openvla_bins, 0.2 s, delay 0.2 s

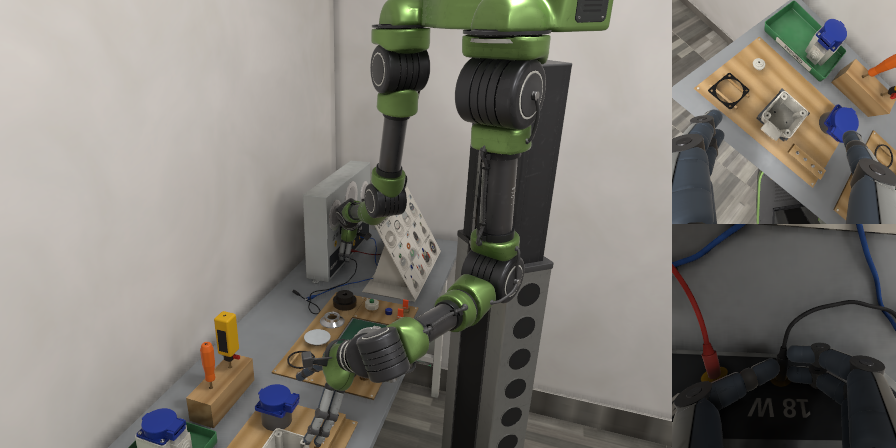R 38 133 1995, -10 91 40, -23 37 -90, 6, tips 0 -13 127, 12 12 131, -12 9 131. L -54 351 1018, -53 76 37, -22 -54 81, 126, tips 0 75 145, 12 -74 147, -12 -74 147. Base. Camera 921, -2 -93 -38

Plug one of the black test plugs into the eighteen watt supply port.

128 128 128 128 128 128 49 128 125 129 128 129 128 128 130 128 128 128 128 128 128 128 255 128 128 128 128 128 128 128 128 128 128 128 128
